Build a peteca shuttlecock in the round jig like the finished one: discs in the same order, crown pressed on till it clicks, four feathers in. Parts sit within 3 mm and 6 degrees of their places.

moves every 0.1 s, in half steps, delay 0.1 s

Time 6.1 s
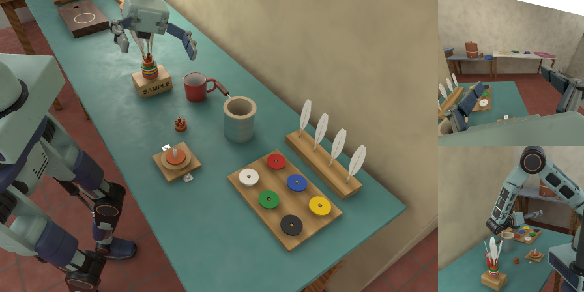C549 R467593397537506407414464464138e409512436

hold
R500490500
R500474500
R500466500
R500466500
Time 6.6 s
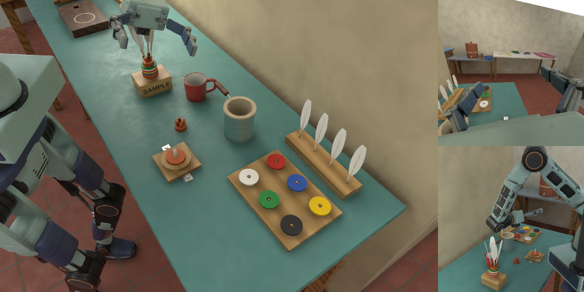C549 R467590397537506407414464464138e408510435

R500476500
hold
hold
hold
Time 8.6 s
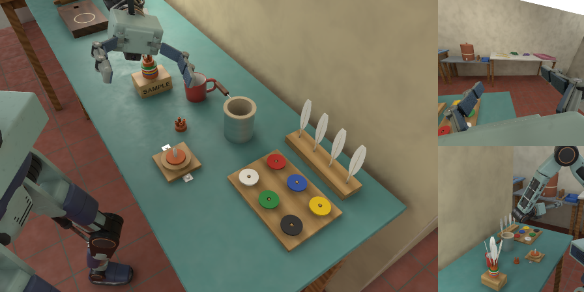C549 R469586361537506407414464464138e408507398

B504461500
B504461500
B504462500
B504462500
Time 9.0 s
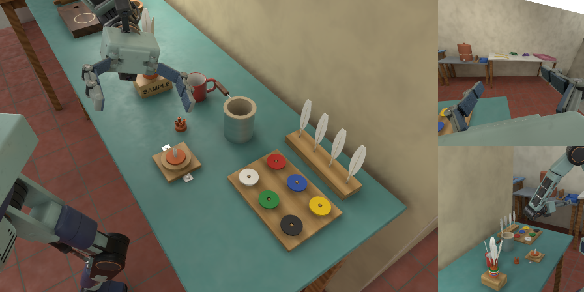C549 R470586344537506407414464464138e409507382

B504463500
B503465500
B503467500
B503469500
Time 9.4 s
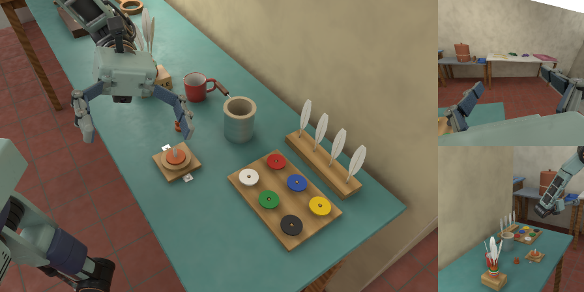C549 R470586328537506407414464464138e410507365

B503472500
B503474500
B503476500
B502480500
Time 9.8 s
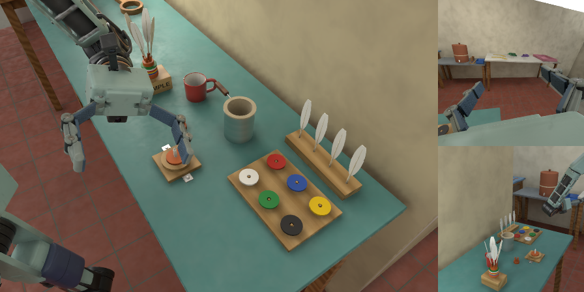C549 R471586316537506407414464464138e410507353

B502483500
B502486500
B501490500
B500494500
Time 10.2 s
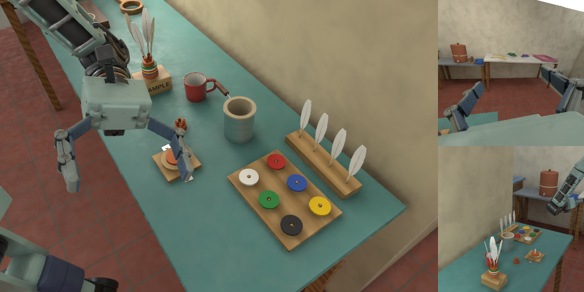C549 R471586309537506407414464464138e411507345

hold
hold
hold
hold
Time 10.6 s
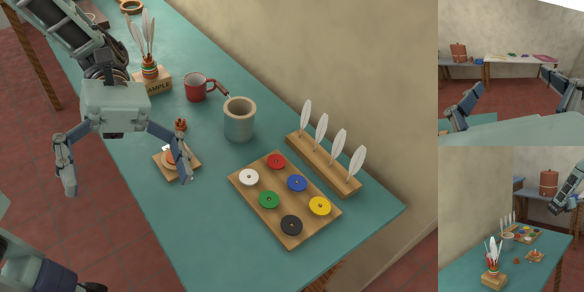C549 R471586308537506407414464464138e411507343

R504506499501500502500
R509516498505500503500
R516528498511498507500e504500499
R524540499516498510500e504502499
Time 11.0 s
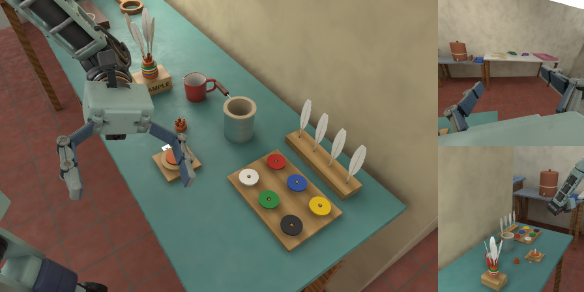C549 R472588308537509407415464463138e411507343

R533550500520496512500e507504499
R540560502524494514500e510504497
R545568505527492515500e513502497
R551574510531490516500e515504496
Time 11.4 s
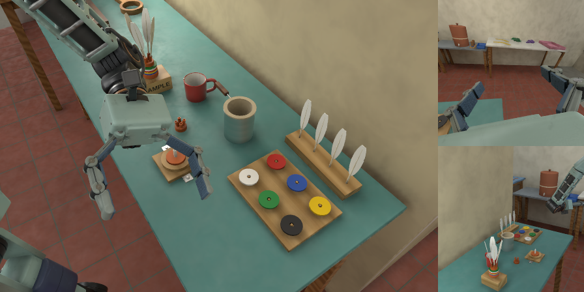C549 R480600308538527411419462454138e413508343

R558578518534488517500e516504495
R564576523537484514500e518502494
R572572533538480513500e517502492
R578568540540478512500e518502491
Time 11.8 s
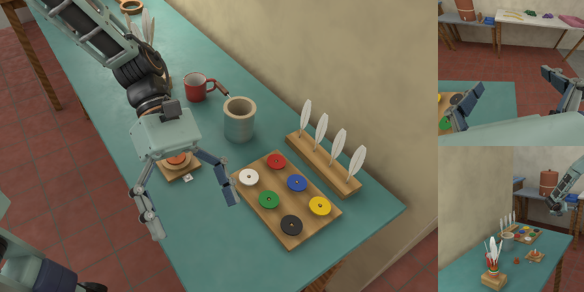C549 R493616311541552425428467438138e417509343

R584560548542474508500e519502492
R590548556542470505500e519502492
R592534562541468501500e520504489
R594518564539464497500e518504491
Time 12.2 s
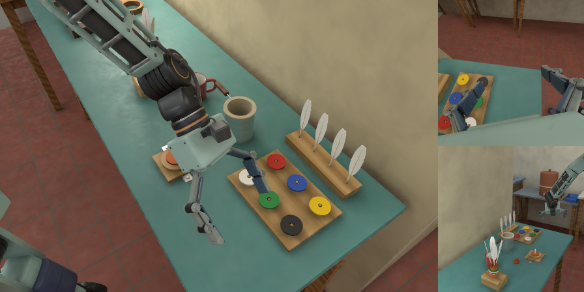C549 R512629322549572452443485419138e422511342

R588506560532460492500e513508500
R576498557521454491500e504516515
R559494555511450491500
R547486552504446489500
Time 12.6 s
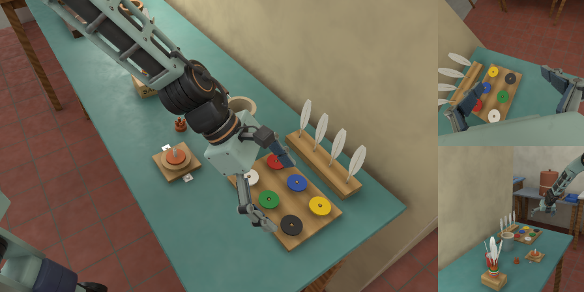C549 R530630334562576484470504405138e425513342

R534482552501448489500e481532541
R524478553500452487500e481530538
R517474550500454487500e485528532
R509472547498458488500e485526530
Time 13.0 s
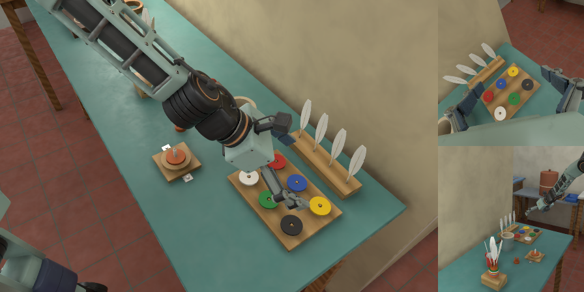C549 R537626345570571509508505400138e423519348

R504474543497462490500e485524527
R500476538497468490500e489520521
R498478532498472491500e490516516
R495482527499478493500e492514512
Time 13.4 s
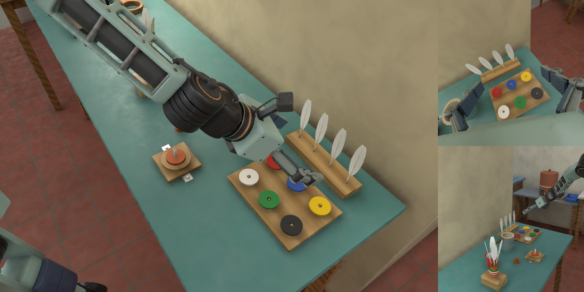C549 R538620354570566527535502406138e420523353

R495486519501484494500e495510509
R497490512500490497500e498506507
hold
hold
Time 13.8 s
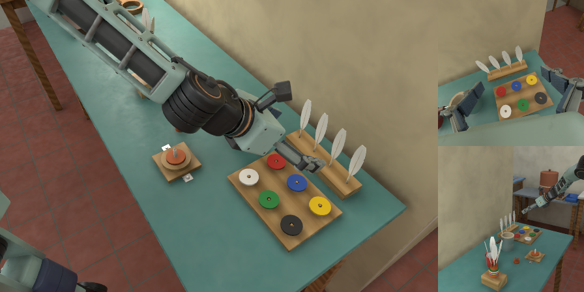C549 R537617358568564534545500411138e419525356

hold
R507514502500500500460
R513534507500500500460
R516558508500500500460
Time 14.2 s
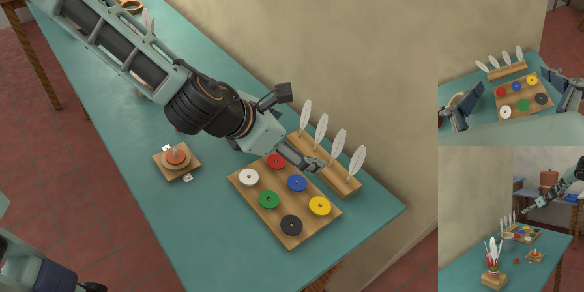C549 R538620358568564534545500411135e420526356

R513576507502500499460
R508588504502500499460
R504594502500500500460
R503590500500500500473
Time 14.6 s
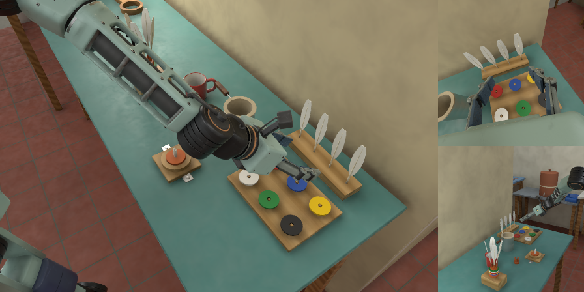C549 R541636360568564535545500411083e425539360

R504580502
R508558504
R511536507
R508518504
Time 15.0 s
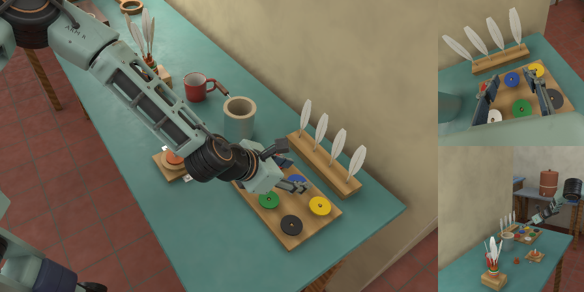C549 R542651360568564535545500411063e429553362

hold
hold
hold
hold
R505516509499500498500
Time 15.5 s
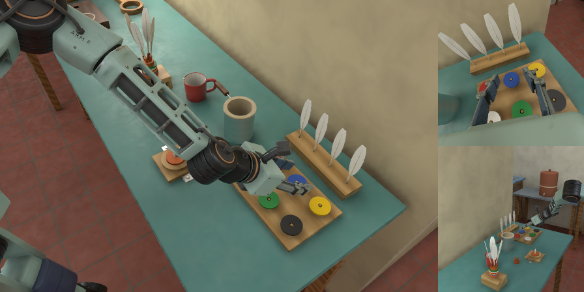C549 R543653361569564535545500411063e430555362

R510532515
R508536514499500498500
R505528506
R500518503
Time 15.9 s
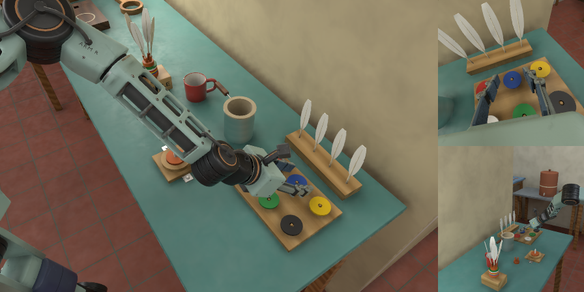C549 R545659363569564534545499411063e431560362

hold
hold
R500498500500500500480
hold
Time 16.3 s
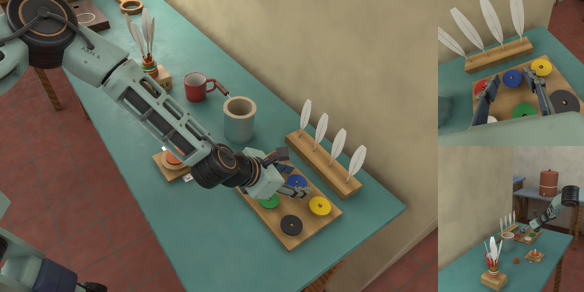C549 R545660363569564534545499411063e431562363

hold
hold
hold
hold
R496480501
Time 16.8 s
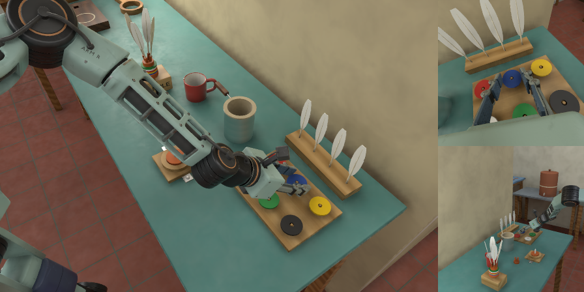C549 R545660363569564534545499411048e431562363

R487460503499498498500e481474508
R461448508500492500500
R434450517500488500500
R412458521500488500500
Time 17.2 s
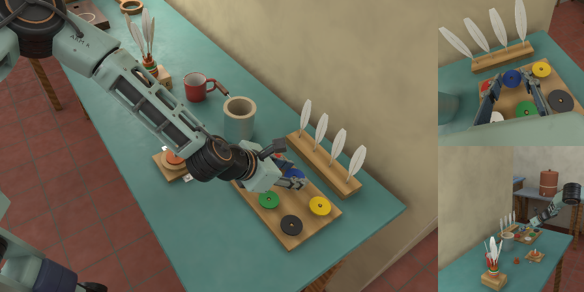C549 R541653364569563536547499412048e427557364

R402472524500488500500
R399478524500488500500
R399478524500488500500
R397478525498486501500
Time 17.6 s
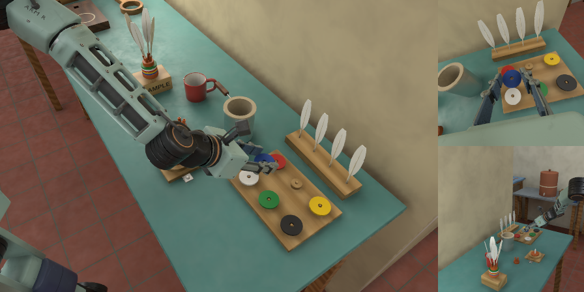C549 R521646369565563542555499416048e412548369

R397480525498486501500
R397482525501488502500
R397486525501488502500e417476502
R396496524498486501500
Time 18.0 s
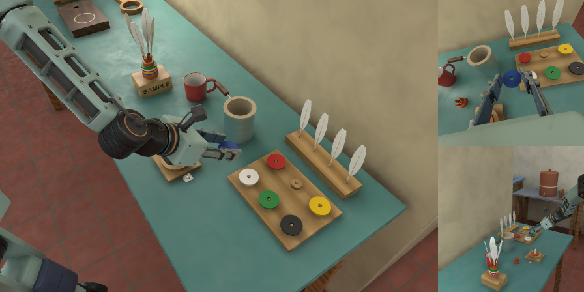C549 R499641375561563547562499422048e396540370

R396504524500486500500
R401516523500486500500
R412526521500488500500
R436530515501490502500
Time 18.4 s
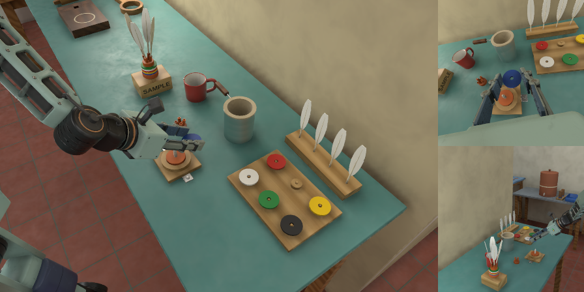C549 R477642380556564553569498428048e378539371

R465528507
R487518503
hold
hold
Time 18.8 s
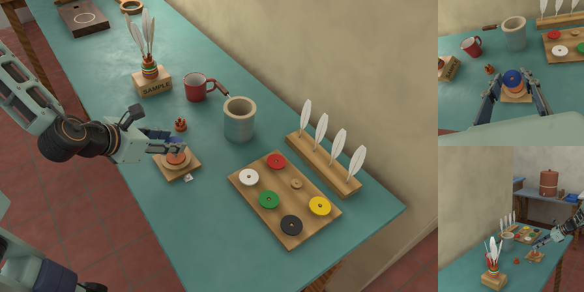C549 R468647382554564556572499431048e372543371

hold
hold
hold
R502510499
R502518499
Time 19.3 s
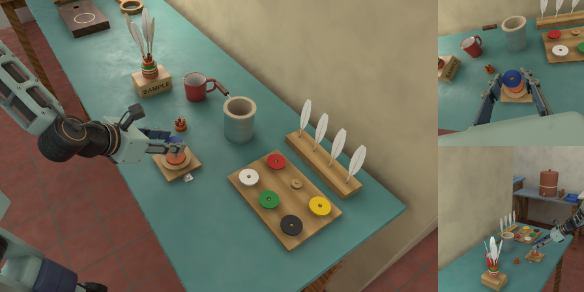C549 R468647382553564556572499431048e372543371

R502520499
R499520498
R499524498
R500528500
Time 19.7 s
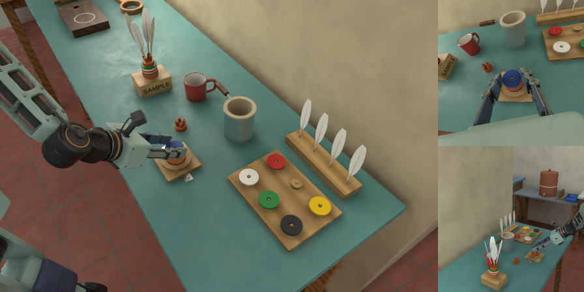C549 R468652382554564556572499431048e373547373

R500530500
R499528498
R500518500
hold
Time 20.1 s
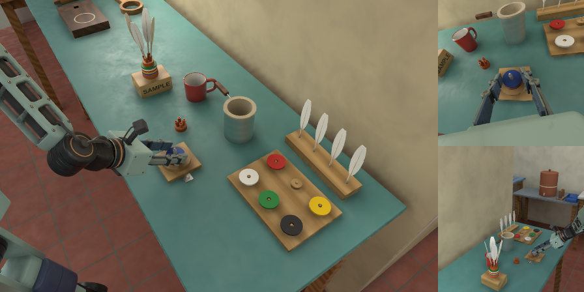C549 R468658382554564556573499431048e374553374

hold
R499502498498500501512
hold
hold
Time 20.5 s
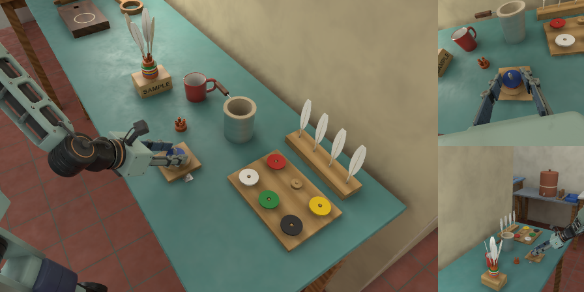C549 R468658382553564555573499431052e374554375

hold
hold
hold
R504478499
R510452497499504498500
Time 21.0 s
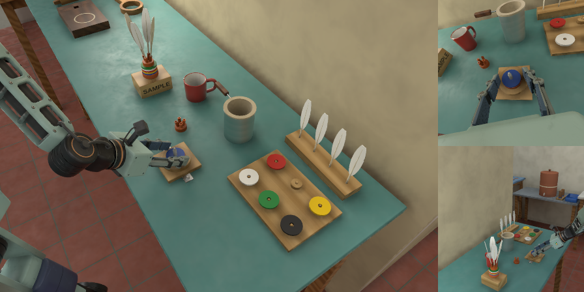C549 R468658382553564555573499431060e374554375

R527432492499510498503
R546424484500514500500
R576442470502518499500
R594472461502518499500
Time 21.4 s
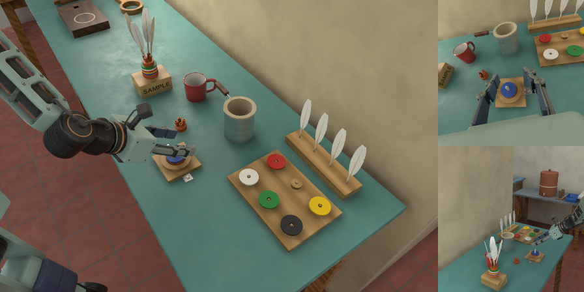C549 R475643379558564551567499426063e375541371

R603496459500516500500
R606504457500516500500
R606508457500516500500
R605510458500518497500
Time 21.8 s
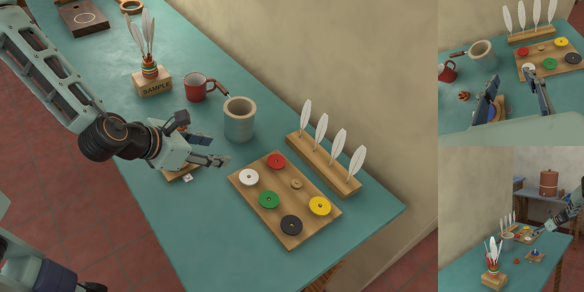C549 R497642370564564543557499418063e392540371

R605510458500518497500
R602510458500516500500
R602510458500516500500
R602514458499516498500
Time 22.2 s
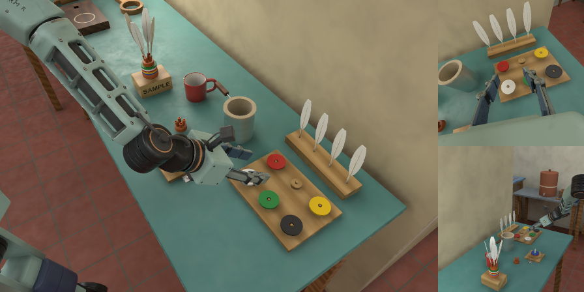C549 R520644360569564535546499411063e410545369

R602518458499518498500
R600522459502518499500
R599524460502518499500
R590530465499516498500
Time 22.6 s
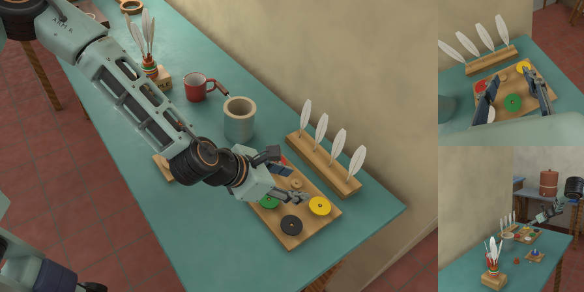C549 R542649350573563526535499406063e426550363

R564532480499510498500
R538530496
R517518502
hold
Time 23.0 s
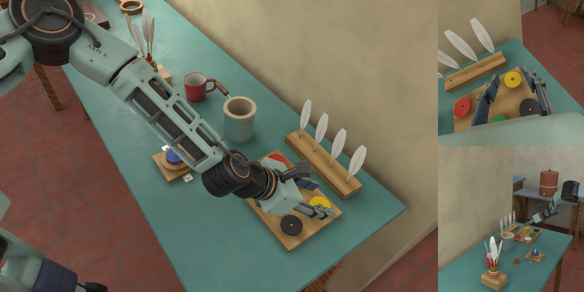C549 R554655346575563521529498404063e437558358

hold
hold
hold
R505512503501502502500
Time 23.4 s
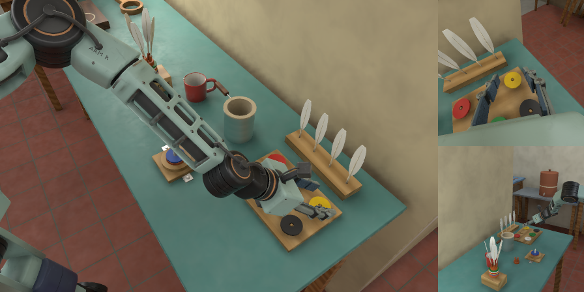C549 R554655347575563522529498404063e437559358

R507522505
R505526503
R503522500
hold
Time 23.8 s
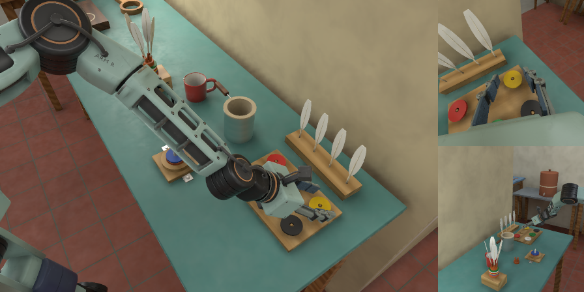C549 R556659347575563521528499404063e438562358

hold
R500500500
R500500500500500500480
hold
hold
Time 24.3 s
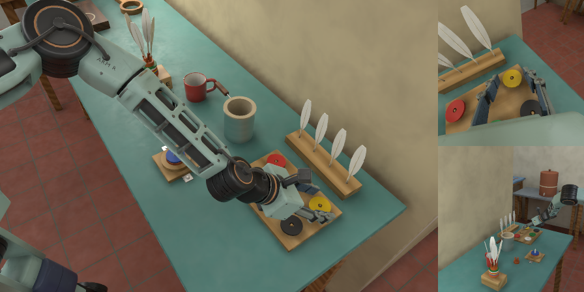C549 R556660347575563521528499404063e438563357

hold
hold
hold
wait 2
R495480504
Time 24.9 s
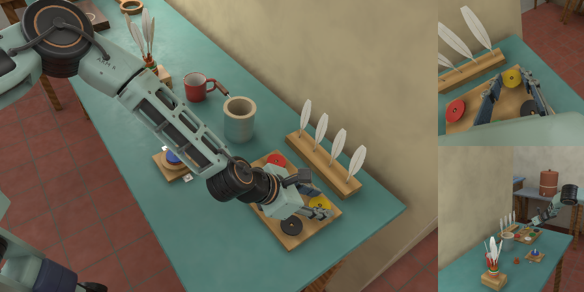C549 R556660347575563521528499404047e438563357

R485460507500496500500
R458448518500490500500
R431452526500486503500
R412462534498484501500
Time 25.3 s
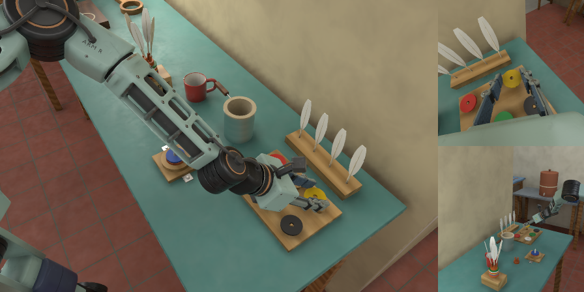C549 R549652350574563525533499406047e435557359

R403476536500484500500e431472532
R399484539500484500500e424478532
R397484541501482502500e426474526
R399484539501482502500
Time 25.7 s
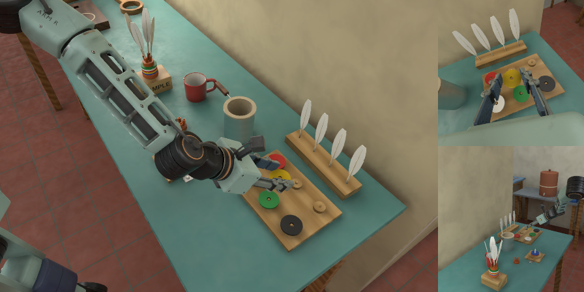C549 R529646358570563533544499410047e420549366

R400484538500482500500
R399484539500482500500
R397484541501484502500
R396490539501484502500
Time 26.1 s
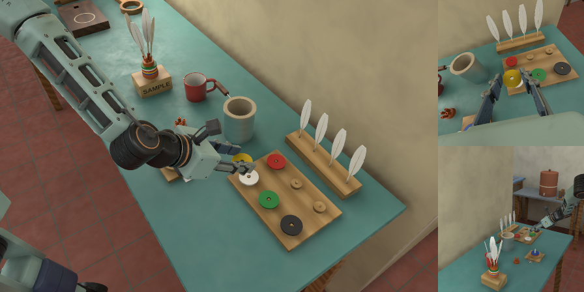C549 R507643367565563542555499416047e405543370

R396494539498482501500
R397502541500482500500
R399510539501482502500
R403518536501482502500
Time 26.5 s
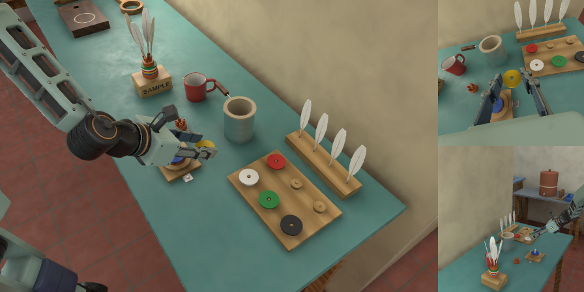C549 R485642376559563550565500424047e388539370

R412524534500484500500
R437530524500488500500
R463528514
R485518504500496503500
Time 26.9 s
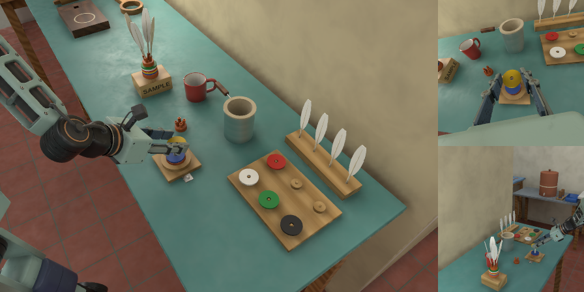C549 R469647382554563556572500431047e375541371

hold
hold
R501500502
hold
R500500500
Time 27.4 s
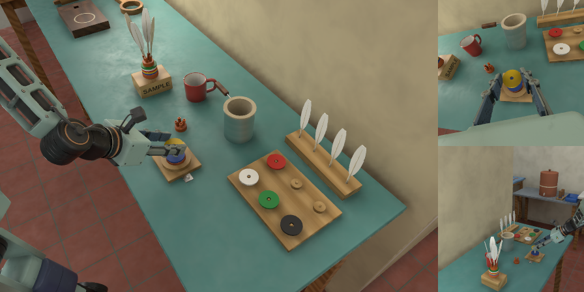C549 R468649382552564556573500432047e375543372

R500500500
R500508500
R499516498
R499520498
R500524500
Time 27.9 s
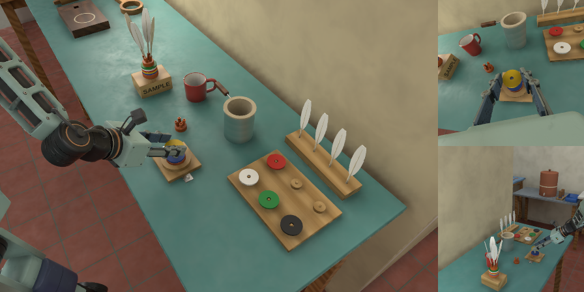C549 R468650382552564556573500432047e375545372

R500528500
R500528500
R500518500
R500506500
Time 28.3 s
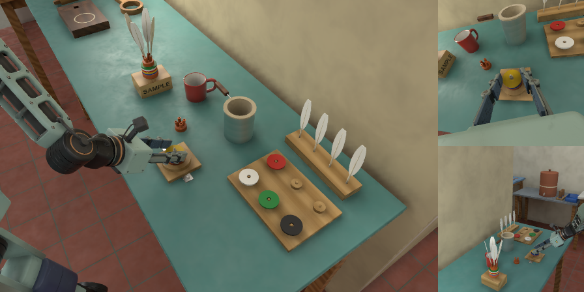C549 R468656382553564556573500432047e376550374

hold
hold
R500500500500500500512
hold
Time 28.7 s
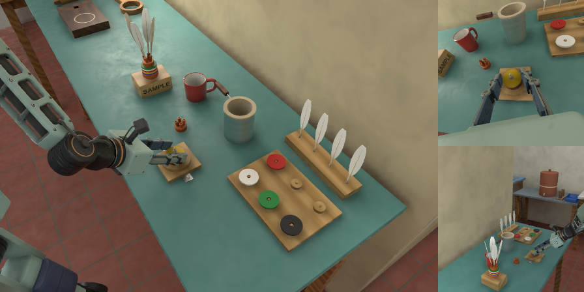C549 R468657382552564556573500432048e376551374

hold
hold
hold
hold
R510482500500502500503
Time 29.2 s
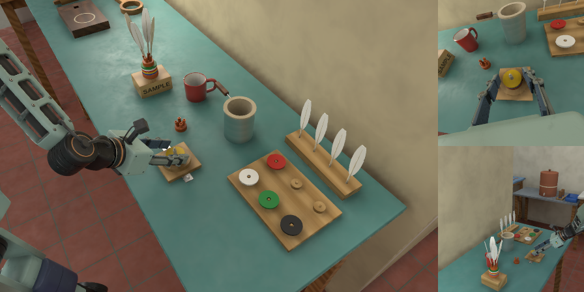C549 R468657382552564556573500432060e376551374

R527462499500506500500
R559456497499512498500
R589462496499516498500
R607472494500518500500
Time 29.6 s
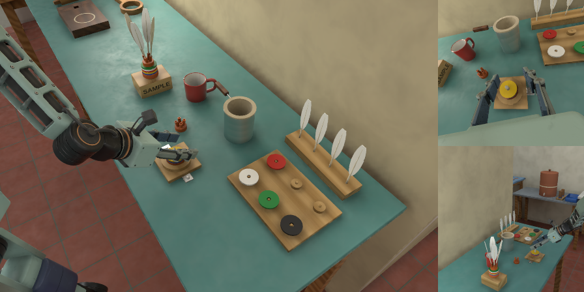C549 R476649382556564553569499427063e379545373

R613482495500518500500
R615488493500516497500
R612496496500514497500
R612504493499516498500
